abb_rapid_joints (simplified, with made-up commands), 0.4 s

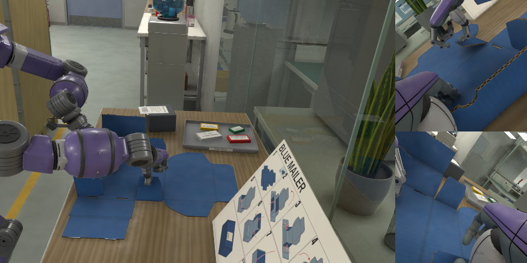R joints 99 23 -74 51 112 -53 -62, 654 -50 36, 7 20 -98, 32 92 21, 13, tips 18 28 105, 17 68 106, 6 44 68, -10 41 60. L joints 90 36 -85 122 26 -83 78, 462 38 16, 1 0 -100, -99 14 -1, 96, tips 16 8 122, 21 -106 124, 4 -107 125, -12 -107 122. Torso joints 384. Base. Camera 715 -982 636, 6 90 -42, 100 -3 8
T_ROB_R: MoveAbsJ [98.5,23.5,-73.6,51.3,112.2,-52.5,-61.8], v10, fine, tool0;
T_ROB_R: g_MoveTo 12.9;
T_ROB_R: Set_thumb [17.5,27.8,105.1];
T_ROB_R: Set_index [17.3,67.7,106.5];
T_ROB_R: Set_middle [6.4,43.8,68.0];
T_ROB_R: Set_ring [-10.0,41.3,60.3];
T_ROB_L: MoveAbsJ [89.9,36.0,-85.1,122.3,26.1,-83.4,78.2], v10, fine, tool0;
T_ROB_L: g_MoveTo 96.0;
T_ROB_L: Set_thumb [15.9,8.5,122.4];
T_ROB_L: Set_index [21.3,-106.3,124.0];
T_ROB_L: Set_middle [3.9,-107.4,124.8];
T_ROB_L: Set_ring [-12.5,-106.9,121.7];
Set_torso [383.5];
Set_base [0.0,0.0,0.0];

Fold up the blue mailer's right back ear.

T_ROB_R: MoveAbsJ [98.2,18.4,-72.1,42.0,113.0,-55.2,-68.2], v100, fine, tool0;
T_ROB_R: g_MoveTo 5.0;
T_ROB_R: Set_thumb [17.5,33.8,104.0];
T_ROB_R: Set_index [17.5,62.2,105.3];
T_ROB_R: Set_middle [6.3,43.7,68.6];
T_ROB_R: Set_ring [-9.9,41.2,60.6];
T_ROB_L: MoveAbsJ [89.7,35.6,-85.2,119.9,28.9,-81.9,76.7], v30, fine, tool0;
T_ROB_L: g_MoveTo 95.8;
T_ROB_L: Set_thumb [15.5,8.2,122.5];
T_ROB_L: Set_index [21.3,-106.4,124.3];
T_ROB_L: Set_middle [5.9,-110.6,125.9];
T_ROB_L: Set_ring [-12.5,-106.4,121.3];
Set_base [0.2,-0.1,0.0];
